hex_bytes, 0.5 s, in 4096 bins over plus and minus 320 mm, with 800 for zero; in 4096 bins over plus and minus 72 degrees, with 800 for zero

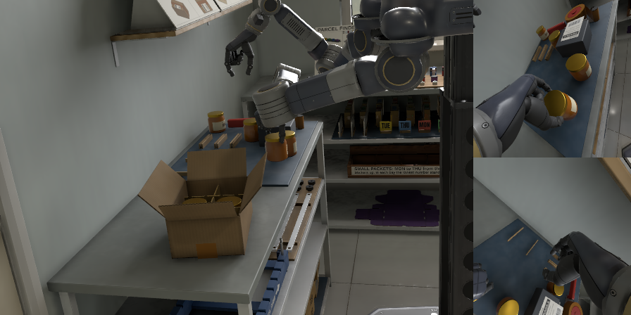R -27 356 1848, 0 100 0, -99 0 14, 22, tips 15 21 124, 15 73 125, 6 44 74, -10 40 66, -22 39 59. L 63 548 1720, 0 100 0, 49 0 -87, 38, tips 15 -12 125, 15 -84 126, 6 -45 63, -10 -41 57, -22 -41 51. Base. Camera 668, -4 33 94, 99 11 0

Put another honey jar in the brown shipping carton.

800800800800800800C4280080080080080080080080080080080080080080080073B87E5378028017DDC4B8008008008008008008008008007FA7FB7FC800800800800800800
